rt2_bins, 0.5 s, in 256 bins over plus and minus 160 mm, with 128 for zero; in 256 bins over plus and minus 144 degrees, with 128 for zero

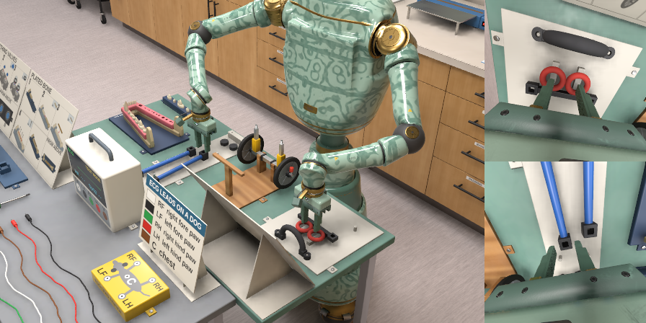R 406 -287 55, -1 0 -100, -2 -100 0, 37. L 467 274 51, 0 0 -100, -12 -99 0, 42. Base. Camera 1557 1097 1202, -58 -59 -56, -71 71 -2

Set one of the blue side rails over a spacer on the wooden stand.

0 128 128 127 128 128 128 170 128 128 128 128 128 128 157 128 128 128
